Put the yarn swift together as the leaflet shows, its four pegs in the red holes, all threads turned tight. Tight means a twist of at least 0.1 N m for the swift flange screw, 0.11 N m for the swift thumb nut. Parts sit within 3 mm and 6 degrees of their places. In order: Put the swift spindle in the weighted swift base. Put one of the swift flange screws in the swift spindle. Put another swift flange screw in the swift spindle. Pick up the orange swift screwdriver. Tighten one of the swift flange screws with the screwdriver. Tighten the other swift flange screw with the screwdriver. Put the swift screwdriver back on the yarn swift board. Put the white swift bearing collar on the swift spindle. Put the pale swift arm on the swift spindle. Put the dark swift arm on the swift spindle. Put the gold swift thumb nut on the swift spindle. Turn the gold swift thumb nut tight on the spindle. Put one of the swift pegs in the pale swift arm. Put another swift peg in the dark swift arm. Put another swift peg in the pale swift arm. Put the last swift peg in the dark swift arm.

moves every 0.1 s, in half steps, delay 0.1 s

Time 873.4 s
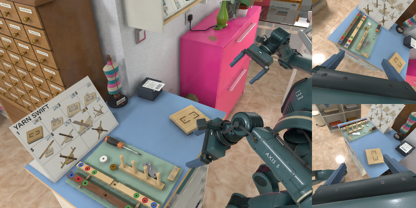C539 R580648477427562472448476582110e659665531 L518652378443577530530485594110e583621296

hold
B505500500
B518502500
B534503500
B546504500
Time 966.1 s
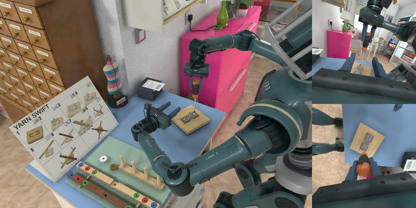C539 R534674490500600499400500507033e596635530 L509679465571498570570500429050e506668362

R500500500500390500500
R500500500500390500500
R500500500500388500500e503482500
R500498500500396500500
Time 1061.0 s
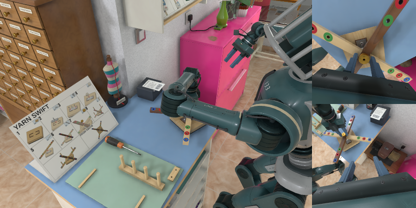C539 R581667531438576484475500597055e689642538 L528705484500600499477501597037e505633415

L500500500500400500485
L500500500500480500500e501494502
L500500500500564500500
L500500500500604500500
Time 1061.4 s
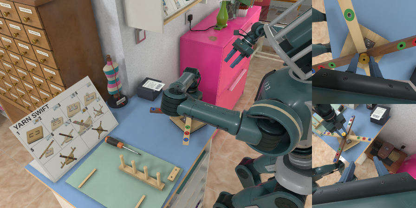C539 R581667531438577484475500597055e689642538 L528706484500600499429500570029e505632416

L500500500499612498500
L500500500499614498500
L500500500500614500500
L500500500500612500500
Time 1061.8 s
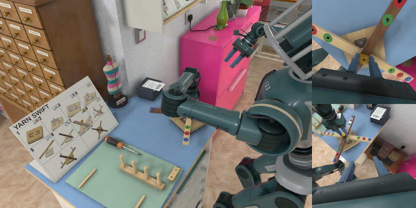C539 R581667531438577484475500597055e689642538 L528706484500600499501501600029e505634415

L500500500500614500500
L500500500502614499504e500500500
L500500500502614499500
L500500500500612500500
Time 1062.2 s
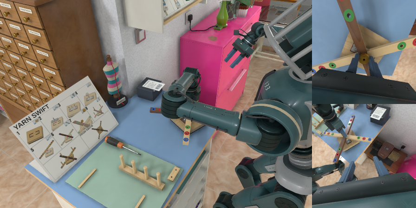C539 R581667531438577484475500597055e689642538 L528706484500600499574501567029e504635415

L500500500500612500500
L500500500502612499500
L500500500500614497500
L502500499499614498500
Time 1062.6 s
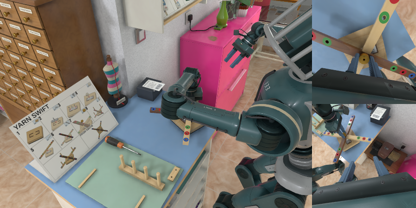C539 R581667531438577484475500597055e689643538 L528706484500600499599500490029e504636415

L502500499500614500500
L502500499500614500500e500498500
L502500499499614498500
L502500499499614498500
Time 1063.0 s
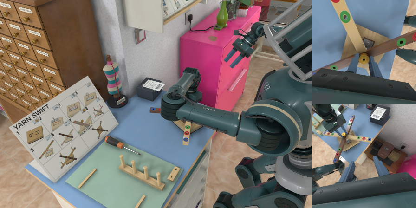C539 R581667531438576484475500597055e689642538 L528706484500600499551499414029e504637415

L502500499499614498500
L502500499499614498500
L502500499499614498500
L502500499499612498500
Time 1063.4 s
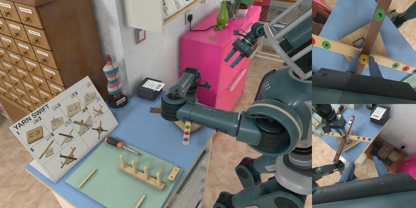C539 R581667531438577484475500597055e689642538 L528706484500600499471499404029e504638415

L502500499499614498500
L502500499499614498500e500500500
L502500499502614499500
L502500499502614499500
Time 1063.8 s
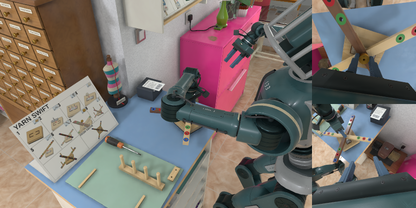C539 R581667531437576484475500597055e689642538 L528706484500600499409499458029e504638415

L502500499499606498500
L502500499499568498500
L502500499500526500500
hold
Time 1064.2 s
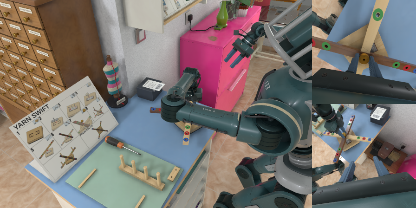C539 R581667531438577484475500597055e689642538 L528706484500600499401500517029e504639414

hold
L502500499499452498510
L502500499500406500508e501492502
L500500500498386501500
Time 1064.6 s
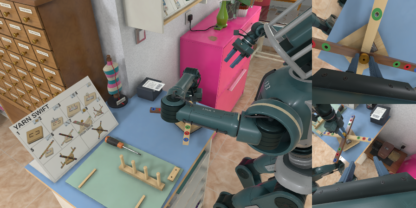C539 R581667531438577484475500597055e689642538 L528706484500600499400500496034e504639415

L498500501498386501500
L498500501500386500500
L500500500500386500500
L500500500500386500500
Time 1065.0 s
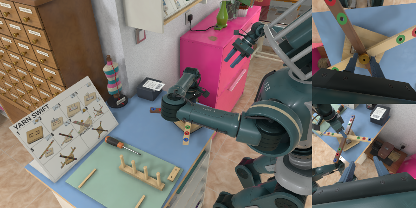C539 R581667531438576484475500597055e689643538 L528706484500600499436499423037e504638415

L500500500500386500500
L500500500500386500500
L500500500498386501500e501488502
L500500500498388501500
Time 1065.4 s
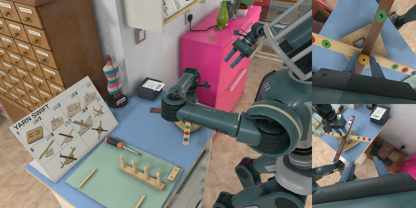C539 R581667531438577484475500597055e689643538 L528706484500600499504499400037e504638415

L500500500501388502500
L502500499501386502500
L500500500500386500500
L500500500500388500500
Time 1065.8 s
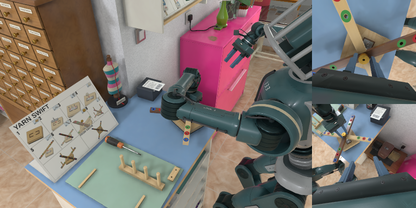C539 R581667531438577484475500597055e689643538 L528706484500600499583500444037e504637415

L500500500498386501500
L500500500498386501500
L500500500500386500500
L500500500500388500500e501488502
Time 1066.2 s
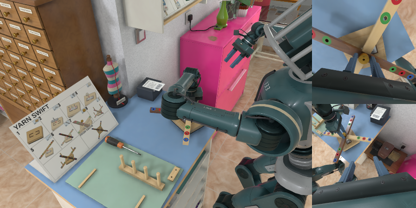C539 R581667531438577484475500597055e689643538 L528706484500600499599500514037e504636415

L500500500500386500500
L500500500500386503500
L500500500498386501500
L500500500500386500500
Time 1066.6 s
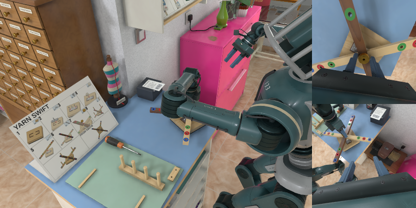C539 R581667531438577484475500597055e689642538 L528706484500600499547501588037e505634416

L500500500500386500500
L500500500500386500500
L500500500500386500500
L500500500498388501500
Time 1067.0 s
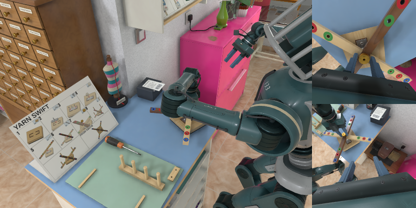C539 R581667531438577484475500597055e689642538 L528706484500600499466501594037e505634415

L500500500498402501485e503488503
L500500500500478500500
L500500500500564500500
L500500500500606500500
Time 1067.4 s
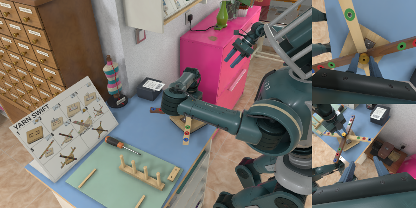C539 R581667531438576484475500597055e689642538 L528706484500600499428501569028e505633416

L500500500500614500500
L500500500499614498500
L500500500499614498500
L500500500502612499500
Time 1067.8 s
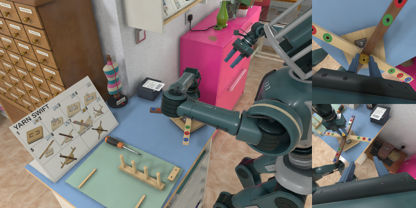C539 R581667531438577484475500597055e689642538 L528706484500600499510501599027e505635416

L500500500502614499500
L500500500500614500500e500502500
L500500500500614500500
L500500500499612498500
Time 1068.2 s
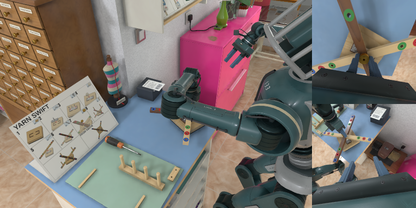C539 R581667531438577484475500597055e689642538 L528706484500600499581501559027e504636415

L500500500500614497500
L500500500502614499500
L500500500502614499500
L500500500500614500500e500500500
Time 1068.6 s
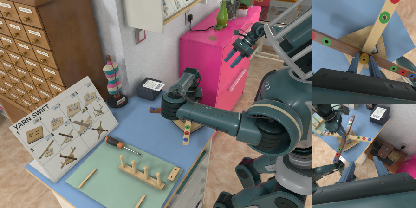C539 R581667531438577484475500597055e689642538 L528706484500600499598500480027e504637415

L500500500500612500500
L502500499499612498500
L502500499499614498500
L502500499499614498500
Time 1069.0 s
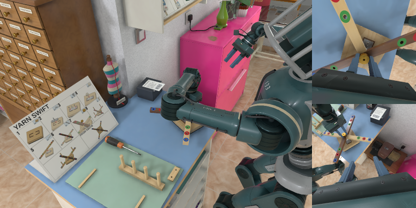C539 R581667531438576484475500597055e689642538 L528706484500600499560499420027e504637415

L502500499499614498500
L502500499499614498500
L502500499499614498500e501496502
L502500499499612498500
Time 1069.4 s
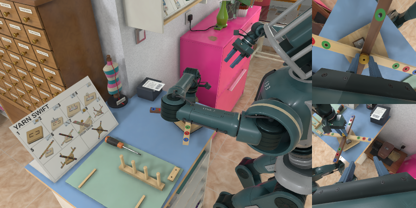C539 R581667531438577484475500597055e689642538 L528706484500600499480499402027e504638415

L502500499499614498500
L502500499499614498500
L502500499499614498500
L502502499499614498500
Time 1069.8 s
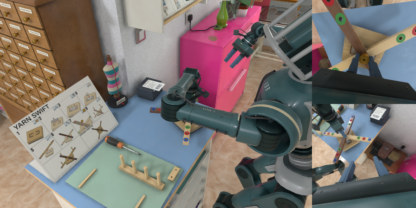C539 R581667531438577484475500597055e689643538 L528706484500600499414499449027e504638415

L502502499499606498500
L502502499499568498500
hold
L502500499500504500500
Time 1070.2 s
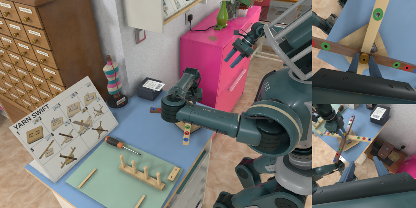C539 R581667531438576484475500597055e689643538 L528706484500600499402500517027e504639415

hold
hold
L502500499500454500510e500494500
L502500499500406500500
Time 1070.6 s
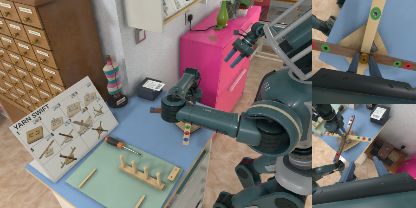C539 R581667531438577484475500597055e689643538 L528706484500600499400500506030e504639415

L500500500500386500500
L498502501500386500500
L498500501500388500500
L500500500500388500500e500494500
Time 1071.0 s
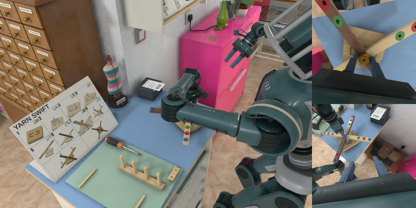C539 R581667531438577484475500597055e689642538 L528706484500600499428499430037e504639415

L500498500500386500500
L500498500500386500500
L500500500500386500500
L500502500498386501500
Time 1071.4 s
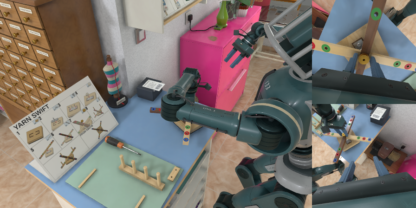C539 R581667531438576484475500597055e689642538 L528706484500600499493499400037e504638415

L500500500498386501500e501492502
L500500500500388500500
L500500500501386502500
L500500500501386502500
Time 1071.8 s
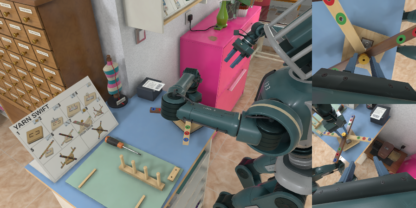C539 R581667531438577484475500597055e689642538 L528706484500600499577499436037e504637415

L500500500498388501500
L500498500498386501500e501492502
L500500500500386500500
L500500500500386500500
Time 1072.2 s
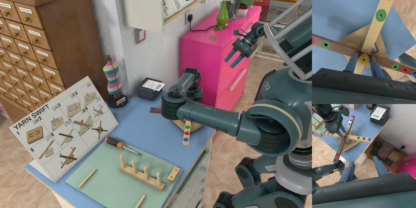C539 R581667531438577484475500597055e689642538 L528706484500600499599500514037e504636415

L500500500500388500500
L500500500498388501500
L500500500498386501500e501492502
L500500500500386500500
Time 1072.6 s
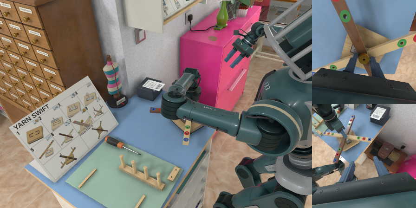C539 R581667531438576484475500597055e689642538 L528706484500600498565501576037e504636415

L500500500501386502500
L500500500498388501500
L498500501498388501500e503488503
L500500500500386500500
